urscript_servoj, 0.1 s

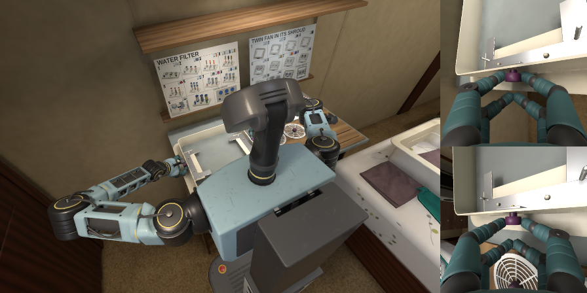R joints 80 44 -96 56 -59 101 -160, 469 -282 45, -50 40 -77, 83 -3 -55, 20, tips 19 -18 130, 19 18 131, -19 6 127, -19 -7 127. L joints 95 64 -122 119 -115 20 -125, 489 139 43, 45 -55 -71, -83 3 -56, 20, tips 19 17 130, 19 -19 131, -19 -6 128, -19 6 128. Torso joints 648. Base. Camera -188 204 828, 64 -27 -72, -44 -90 -6
servoj([1.3950, 0.7650, -1.6801, 0.9796, -1.0220, 1.7558, -2.7868]) # right
rq_move(210) # right
set_thumb([0.019, -0.018, 0.130]) # right
set_index([0.019, 0.018, 0.131]) # right
set_middle([-0.019, 0.006, 0.127]) # right
set_ring([-0.019, -0.007, 0.127]) # right
servoj([1.6621, 1.1157, -2.1326, 2.0692, -2.0037, 0.3555, -2.1861]) # left
rq_move(210) # left
set_thumb([0.019, 0.017, 0.130]) # left
set_index([0.019, -0.019, 0.131]) # left
set_middle([-0.019, -0.006, 0.128]) # left
set_ring([-0.019, 0.006, 0.128]) # left
set_torso([0.648])
set_base([0.000, 0.000, 0.0000])

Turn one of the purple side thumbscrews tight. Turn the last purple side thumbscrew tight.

servoj([1.4269, 0.9686, -1.6572, 1.3375, -1.1173, 1.5184, -2.7219]) # right
rq_move(201) # right
set_thumb([0.019, -0.021, 0.130]) # right
set_index([0.019, 0.021, 0.131]) # right
set_middle([-0.019, 0.009, 0.127]) # right
set_ring([-0.019, -0.010, 0.127]) # right
servoj([1.7217, 1.0670, -2.1395, 2.0083, -1.6613, 0.4502, -2.3786]) # left
rq_move(200) # left
set_thumb([0.019, 0.020, 0.130]) # left
set_index([0.019, -0.022, 0.131]) # left
set_middle([-0.019, -0.009, 0.128]) # left
set_ring([-0.019, 0.009, 0.128]) # left
set_base([0.000, 0.000, 0.0003])
